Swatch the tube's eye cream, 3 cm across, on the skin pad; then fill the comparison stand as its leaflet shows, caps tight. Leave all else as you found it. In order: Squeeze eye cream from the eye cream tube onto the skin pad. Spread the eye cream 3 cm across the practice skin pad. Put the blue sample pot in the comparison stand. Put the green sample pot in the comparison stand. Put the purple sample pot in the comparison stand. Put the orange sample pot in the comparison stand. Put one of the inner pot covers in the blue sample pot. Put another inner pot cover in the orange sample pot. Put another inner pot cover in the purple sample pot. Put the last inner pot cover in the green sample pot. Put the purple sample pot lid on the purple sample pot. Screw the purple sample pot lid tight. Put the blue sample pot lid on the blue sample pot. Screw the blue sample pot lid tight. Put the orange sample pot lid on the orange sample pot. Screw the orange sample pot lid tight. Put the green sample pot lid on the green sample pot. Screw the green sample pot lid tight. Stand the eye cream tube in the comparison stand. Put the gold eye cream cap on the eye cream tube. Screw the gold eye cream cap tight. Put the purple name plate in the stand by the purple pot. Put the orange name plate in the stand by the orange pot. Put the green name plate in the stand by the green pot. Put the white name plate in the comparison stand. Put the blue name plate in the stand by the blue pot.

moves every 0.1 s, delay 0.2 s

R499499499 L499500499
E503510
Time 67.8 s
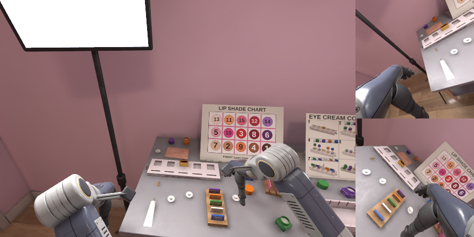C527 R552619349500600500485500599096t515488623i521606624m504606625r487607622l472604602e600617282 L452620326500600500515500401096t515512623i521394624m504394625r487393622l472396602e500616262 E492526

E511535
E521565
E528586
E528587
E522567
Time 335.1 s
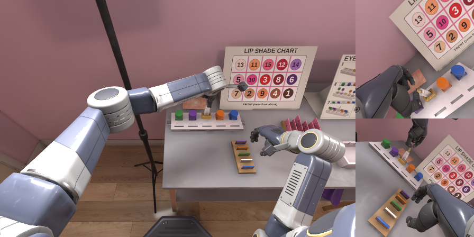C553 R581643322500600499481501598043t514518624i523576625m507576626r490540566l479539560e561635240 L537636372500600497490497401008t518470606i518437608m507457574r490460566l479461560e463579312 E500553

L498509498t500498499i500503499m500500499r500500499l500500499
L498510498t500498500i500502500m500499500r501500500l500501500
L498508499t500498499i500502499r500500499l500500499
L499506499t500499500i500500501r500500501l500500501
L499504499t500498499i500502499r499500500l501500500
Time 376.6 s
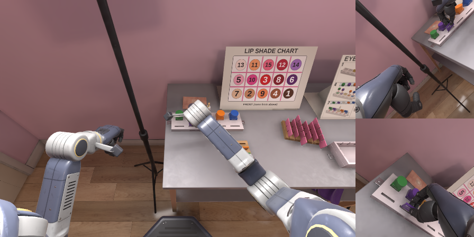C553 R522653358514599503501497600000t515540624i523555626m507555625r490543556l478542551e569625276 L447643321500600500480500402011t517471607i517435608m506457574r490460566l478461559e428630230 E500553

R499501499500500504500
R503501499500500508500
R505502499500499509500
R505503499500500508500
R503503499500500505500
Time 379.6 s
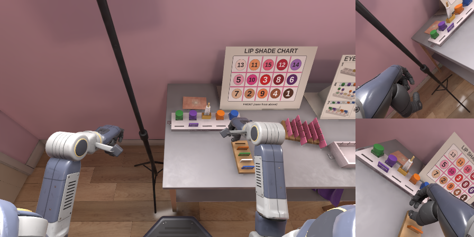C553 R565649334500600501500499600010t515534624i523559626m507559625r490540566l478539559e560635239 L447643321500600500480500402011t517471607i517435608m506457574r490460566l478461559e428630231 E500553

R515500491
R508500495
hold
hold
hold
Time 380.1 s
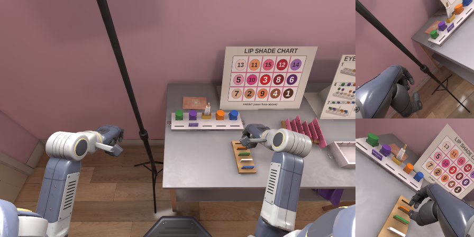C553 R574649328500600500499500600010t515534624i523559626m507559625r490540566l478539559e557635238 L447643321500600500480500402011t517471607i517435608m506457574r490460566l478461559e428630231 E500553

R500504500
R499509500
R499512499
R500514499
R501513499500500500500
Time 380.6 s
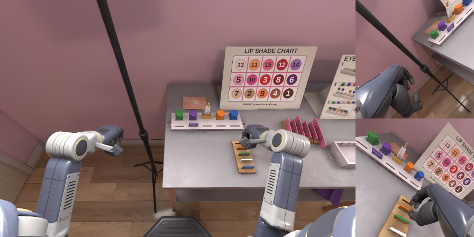C553 R574652329500600500499500600010t515534624i523559626m507559625r490540566l478539559e556635237 L447643321500600500480500402011t517471607i517435608m506457574r490460566l478461559e428630231 E500553

R500509499
R500505499
R500501499
hold
Rt500504500i500495500m499496500
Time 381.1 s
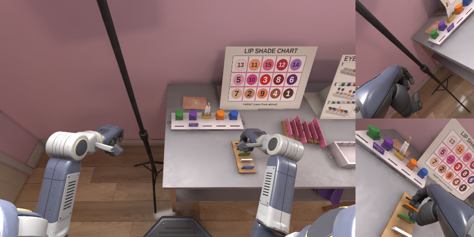C553 R574657329500600499499501600010t515534624i523559626m507559625r490540566l478539559e554635235 L447643321500600500480500402011t517471607i517435608m506457574r490460566l478461559e428630231 E500553

Rt500505500i500494500m499495500
Ri500494499
Ri500494499m500495500
Rt501505498i499497499m500498499
Rt502514495i498494498m500495497r500500498l501500498
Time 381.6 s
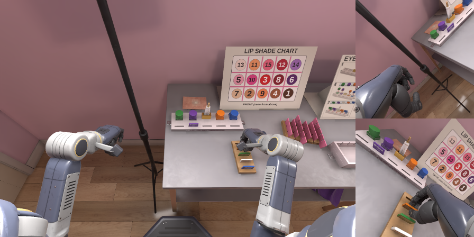C553 R574657329500600500499500600003t515537625i524554626m506555625r490540566l478539559e554635235 L447643321500600500480500402011t517471607i517435608m506457574r490460566l478461559e428630231 E500553

Rt502522491i498491496m499493495r500500497
Ri498490495m499491495l501500497
Ri498489495r500500497
Rr500500497l500500498
Ri497489496r500500497l500500498
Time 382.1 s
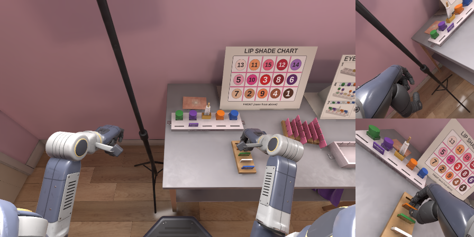C553 R574657329500600500499500600000t515539624i524554625m506554625r490540563l479539557e554635235 L447643321500600500480500402011t517471607i517435608m506457574r490460566l478461559e428630231 E500553

Rr500500497l500500498
hold
Rt503520492r500501497l500501498
R500497499
R500495499
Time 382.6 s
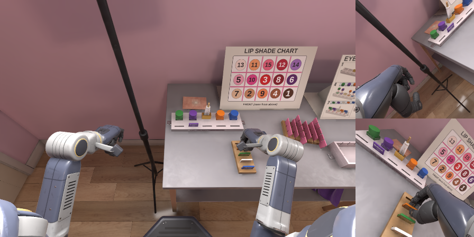C553 R574657329500600500499500600000t515539624i523554626m505554625r490540559l479540554e554635235 L447643321500600500480500402011t517471607i517435608m506457574r490460566l478461559e428630231 E500553

R500493499r500501499l500501498
R500490500
R497486505
R492484512r499501499
R486487523e531498520
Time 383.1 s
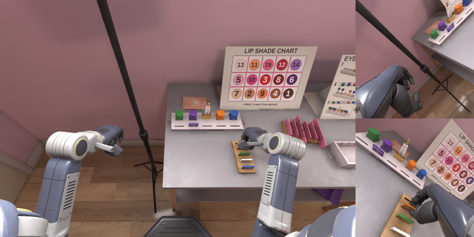C553 R574653329500600500500500600000t515539624i523554626m505554625r491541557l478541551e557635237 L447643321500600500480500402011t517471607i517435608m506457574r490460566l478461559e428630231 E500553

R481492532499501500500e536496527
R479496538e534492534
R475497540e528490538
R478498535501501501500e520490535
R482499529e512490529
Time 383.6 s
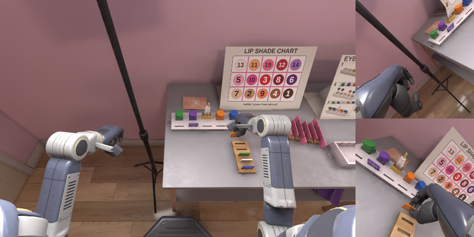C553 R564649345501600498500502600000t515539624i523554626m505554625r490542556l478541551e574632254 L447643321500600500480500402011t517471607i517435608m506457574r490460566l478461559e428630230 E500553

R486499521
R491499513
R496499506
hold
hold
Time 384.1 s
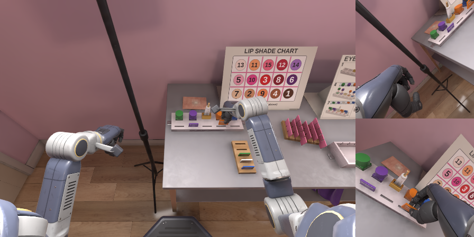C553 R556648358500600499501501600000t515539624i523554626m505554625r490542556l478541551e578628264 L447643321500600500480500402011t517471607i517435608m506457574r490460566l478461559e428630230 E500553

hold
R500501499500500499500
R499503499501500497500
R499505499502500496500
R499505499502500497500
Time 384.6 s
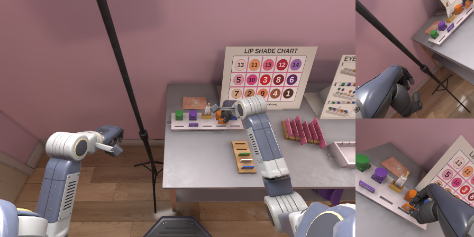C553 R556649358501600499501501600000t515539624i523554626m505554625r490542556l478541551e577628264 L447643321500600500480500402011t517471607i517435608m506457574r490460566l478461559e428630230 E500553

R498505499501500496500
R498505499500500494500
R498505499500500493500
R498505499
R499505499
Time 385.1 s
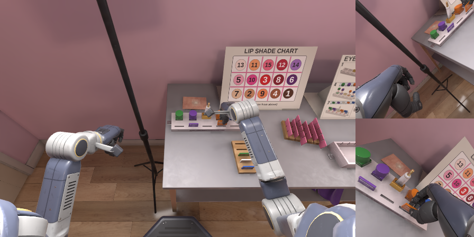C553 R556652358511599501501499600000t515539624i523554626m505554625r490542556l478541551e576629263 L447643321500600500480500402011t517471607i517435608m506457574r490460566l478461559e428630230 E500553

R499503499
R498502499
R500501499500500504500
R503501499500500508500
R504502499500500509500
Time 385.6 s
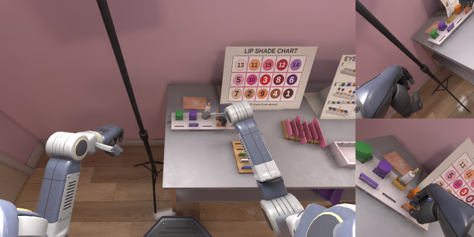C553 R555654358511599501501499600000t515539624i523554626m505554625r490542556l478541551e575629262 L447643321500600500480500402011t517471607i517435608m506457574r490460566l478461559e428630230 E500553

R504503499500500508500
R503504499500500505500
R502504499t502520492r500501499
hold
R500500499
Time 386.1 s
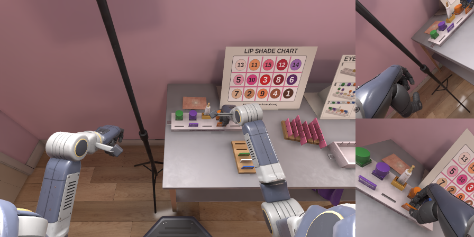C553 R556656358499600501501499600000t515539624i523554626m505554625r490542556l478541551e575630260 L447643321500600500480500402011t517471607i517435608m506457574r490460566l478461559e428630230 E500553

hold
hold
Rt501511496i499494498m500495498
R500499499500499500500t500501500i500499500m500499500
Rt500499500i500501500m500501500
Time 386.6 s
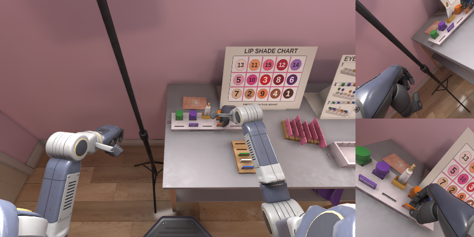C553 R556657358499600501501499600000t515539624i523554626m505554625r490543556l478541551e575630260 L447643321500600500480500402011t517471607i517435608m506457574r490460566l478461559e428630230 E500553

R500499499500501500500t500498500i500503500m500503500
R500497499t500498499
R500495499
R500493499t500499500i500503500r500499501l500499501
R501491498m500501500r500497503l501498503
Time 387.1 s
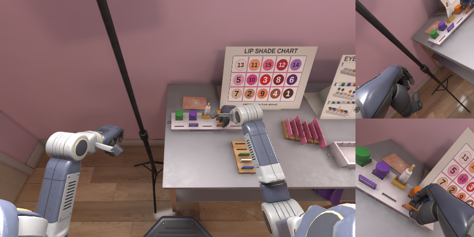C553 R556656358499600500502500600006t515536624i524557626m506557625r490543556l478541551e575630260 L447643321500600500480500402011t517471607i517435608m506457574r490460566l478461559e428630230 E500553

R503488493r500498506l501498505
R507488486t501499500m501501500
R511491477r500500503
R515494468500499500500r500500502l500500502
R518497462r500500502
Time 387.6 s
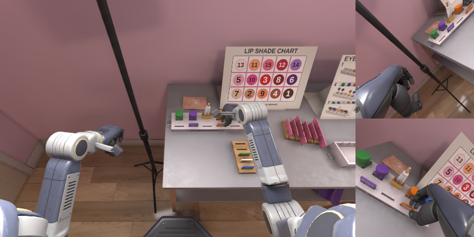C553 R558651354499600501501499600009t515535624i524559626m506558625r490540561l479539556e574631256 L447643321500600500480500402011t517471607i517435608m506457574r490460566l478461559e428630230 E500553

R520499459499499499500r500500502l500500502
R520499459r500500502
R519499461499499499500r500500502l500500502
R516500466r500500502
R513501472
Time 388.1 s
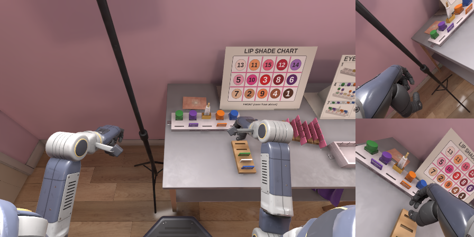C553 R568649333499600501500499600010t515535624i524559626m507559625r490540564l478539558e559635239 L447643321500600500480500402011t517471607i517435608m506457574r490460566l478461559e428630230 E500553

R510501479
R507500486
R503499493
hold
R501500499
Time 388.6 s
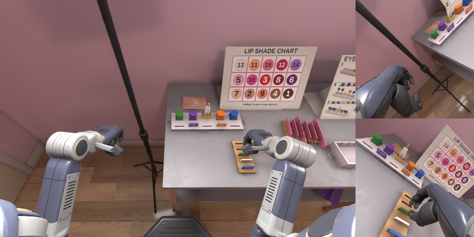C553 R574649322500600500499500600010t515535624i524559626m507559625r490540566l478539559e550634234 L447643321500600500480500402011t517471607i517435608m506457574r490460566l478461559e428630231 E500553

hold
R500500499
R500504499
R500509500
R500513500
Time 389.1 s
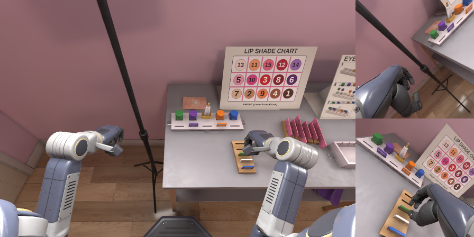C553 R574650321500600500499500600010t515535624i524559626m507559625r490540566l478539559e550634233 L447643321500600500480500402011t517471607i517435608m506457574r490460566l478461559e428630231 E500553

R500514499
R500513499
R500509499
R500505499
hold
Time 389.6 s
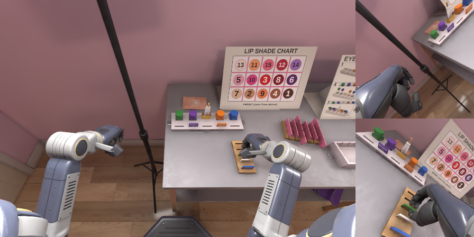C553 R574657322500600500499500600010t515535624i524559626m507559625r490540566l478539559e546634231 L447643321500600500480500402011t517471607i517435608m506457574r490460566l478461559e428630230 E500553

hold
Rt500503500i500494499m500496500
Rm500495500
Rt500503501i500494500m500495500
Rt500503500i500495500m500495500
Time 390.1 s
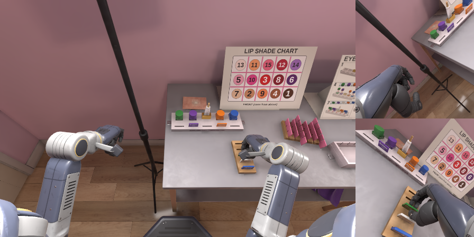C553 R574658322500600500499500600006t515536624i524557626m507557625r490540566l478539559e546634231 L447643321500600500480500402011t517471607i517435608m506457574r490460566l478461559e428630230 E500553

Rt500504499i499499499m500498499
Rt501512495i498495497m499495497r500500498l501500498
Rt502520492i498492496m499492495r500500497
Rt502520492i498491496m499491495l501501497
Ri498490496m499490495r500500497
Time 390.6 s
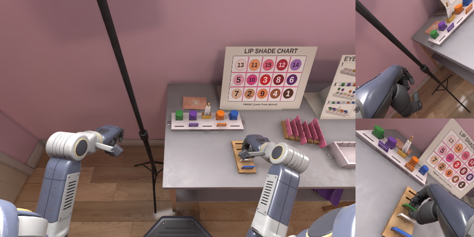C553 R574658322500600500499500600001t515538624i523554625m506554625r490540565l479539558e546634231 L447643321500600500480500402011t517471607i517435608m506457574r490460566l478461559e428630230 E500553

Rr500500497l501500498
Rl500500498
Rr500500497l500500498
hold
R500499499r500501497l500501498
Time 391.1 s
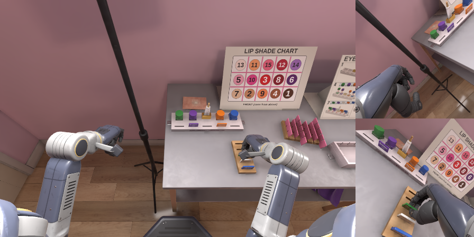C553 R574658322500600500499500600000t515538624i524553625m506553625r490540561l479540555e546634231 L447643321500600500480500402011t517471607i517435608m506457574r490460566l478461559e428630230 E500553

R500497499
R501495499
R501492499r500501498l500501498
R500489499
R496484501
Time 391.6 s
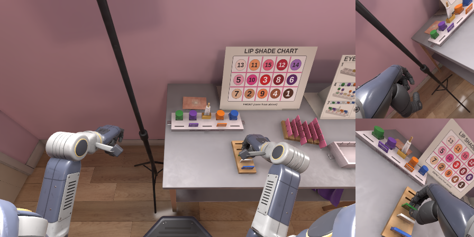C553 R574656322500600500499500600000t515538624i524553625m506553625r490541558l478541552e547634232 L447643321500600500480500402011t517471607i517435608m506457574r490460566l478461559e428630230 E500553

R491478504r499502499
R481476510499500500500
R471478516
R462485520
R456491523e532499524
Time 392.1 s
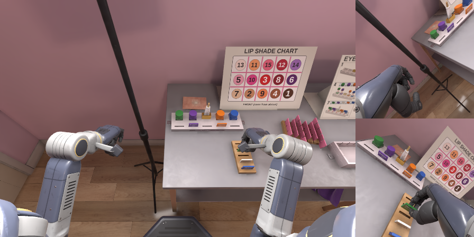C553 R568646325500600499499501600000t515538624i524553625m506553625r490543556l478542551e557635237 L447643321500600500480500402011t517471607i517435608m506457574r490460566l478461559e428630231 E500553

R454495524
R455498524500501500500
R454499524
R454499524
R454500524
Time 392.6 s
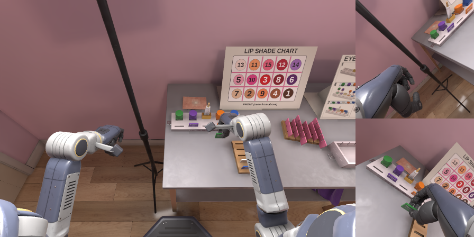C553 R544642338501600498500502600000t515538624i524553625m506553625r490543556l478542551e572632256 L447643321500600500480500402011t517471607i517435608m506457574r490460566l478461559e428630231 E500553

R454500524
R454501523500501501500
R456502523e487481540
R462505520
R470509516
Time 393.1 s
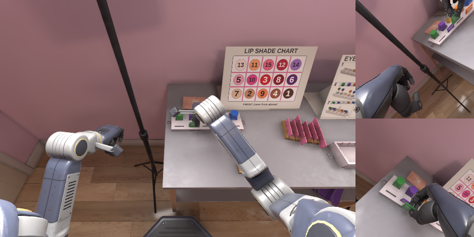C553 R518643352501600498501502600000t515538624i524553625m506553625r490543556l478542551e569623280 L447643321500600500480500402011t517471607i517435608m506457574r490460566l478461559e428630230 E500553

R483512509
R494512503
R500508499
R501502498500500500500
R501499499
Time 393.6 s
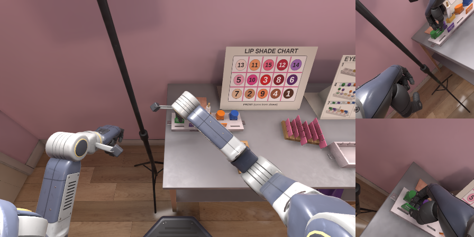C553 R507648358501600498501502600000t515538624i524553625m506553625r490543556l478542551e565620284 L447643321500600500480500402011t517471607i517435608m506457574r490460566l478461559e428630230 E500553

hold
hold
hold
R501501499501500499500
R500503499501500497500
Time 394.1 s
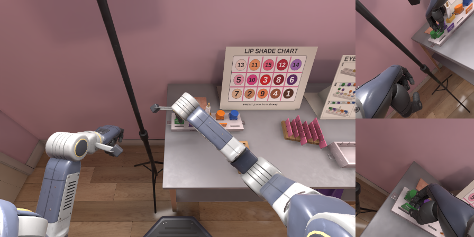C553 R507649358501600498501502600000t515538624i524553625m506553625r490543556l478542551e564620284 L447643321500600500480500402011t517471607i517435608m506457574r490460566l478461559e428630230 E500553

R499505499501500495500
R499505500501500495500
R499505500501500495500
R498504499500500494500
R499505499500500494500
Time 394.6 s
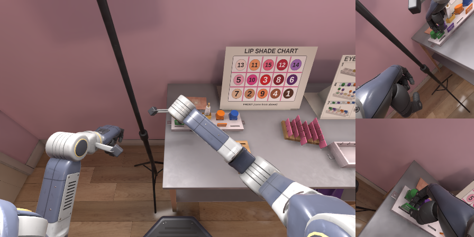C553 R507651358508600500501500600000t515538624i524553625m506553625r490543556l478542551e563620285 L447643321500600500480500402011t517471607i517435608m506457574r490460566l478461559e428630230 E500553

R499505499500500496500
R500505499
R499503499
R498502499
R500501499500500505500
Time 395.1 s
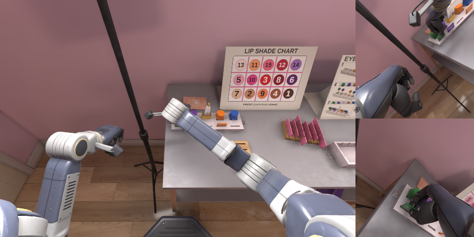C553 R506654358515599499501501600000t515538624i524553625m506553625r490543556l478542551e561619287 L447643321500600500480500402011t517471607i517435608m506457574r490460566l478461559e428630230 E500553

R504501499500500509500
R505502499500500509500
R504503499501500508500
R503504499
R502504499500500502500
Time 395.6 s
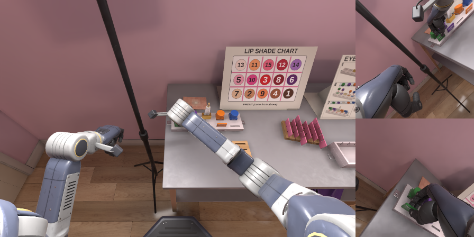C553 R506655358504600499501501600000t515538624i524553625m506553625r490543556l478542551e564622282 L447643321500600500480500402011t517471607i517435608m506457574r490460566l478461559e428630230 E500553

hold
hold
hold
R501499499500499500500t501510497i499495498m500495498
Rt499500500i500499500m500499500
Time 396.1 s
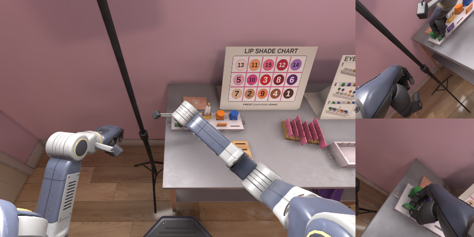C553 R507657358501600499501501600000t515538624i524553625m506553625r490543556l478542551e564623281 L447643321500600500480500402011t517471607i517435608m506457574r490460566l478461559e428630230 E500553

R500499499t500498500i500502500m500501500
Rt500498500i500503500m500503500
R501497499500501500500
R501495499
R500493499i500502500m500503500r500499502l500499501
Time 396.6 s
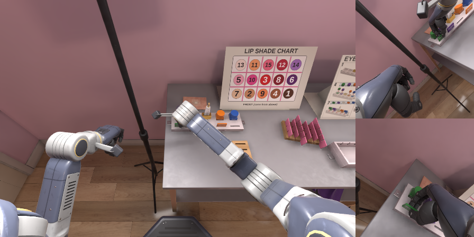C553 R507657358501600499500501600005t515536624i524555625m506555625r490543556l478542551e565623281 L447643321500600500480500402011t517471607i517435608m506457574r490460566l478461559e428630230 E500553

R501490499i500502500r501496503l501497503
R506485496r500499505l501498505e505497503
R512482491t500499500r500499504
R523484484i500501500r500501505l500500502
R534489477r500499505l500501503
